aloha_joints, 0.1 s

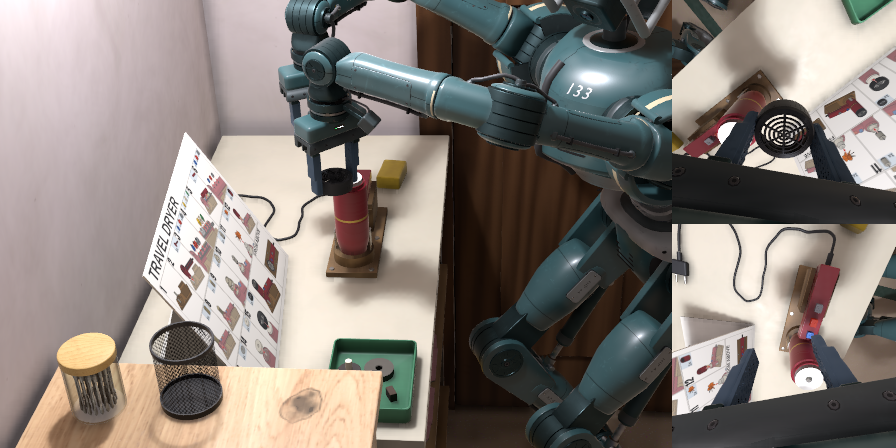R joints 124 20 -111 70 -58 94 133, 523 -116 232, 0 0 -100, -100 -3 0, 60. L joints 116 7 -104 59 -63 94 157, 539 30 211, 1 -1 -100, 96 29 1, 57. Torso joints 277. Base. Camera 914 1492 1077, -21 -82 -53, -96 29 -7
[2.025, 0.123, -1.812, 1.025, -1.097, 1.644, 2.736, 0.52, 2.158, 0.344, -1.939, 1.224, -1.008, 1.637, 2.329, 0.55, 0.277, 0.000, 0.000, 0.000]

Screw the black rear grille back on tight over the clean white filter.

[2.035, 0.066, -1.776, 1.074, -1.079, 1.633, 2.734, 0.44, 2.151, 0.432, -1.958, 1.191, -1.047, 1.667, 2.215, 0.55, 0.277, 0.000, 0.000, 0.000]
